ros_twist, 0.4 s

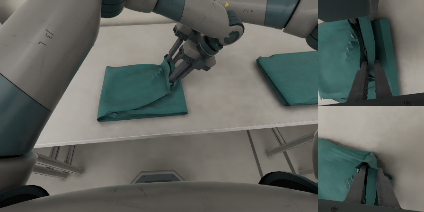R 650 -82 49, -9 52 -85, 2 -85 -52, 23. L 541 -87 49, 7 52 -85, 2 -85 -52, 13. Base. Head -3 57. Camera 125 -6 493, 54 -3 -84, -5 -100 0

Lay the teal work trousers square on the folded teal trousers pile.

right_twist: {linear: {x: 0.002, y: -0.029, z: 0.012}, angular: {x: 0.00, y: 0.00, z: 0.00}}
right_gripper: {position: 0.036}
left_twist: {linear: {x: 0.002, y: -0.030, z: 0.010}, angular: {x: 0.00, y: 0.01, z: 0.00}}
left_gripper: {position: 0.036}
cmd_vel: {linear: {x: 0.000, y: 0.000}, angular: {z: 0.000}}
head: {pan: 0.00, tilt: 0.00}
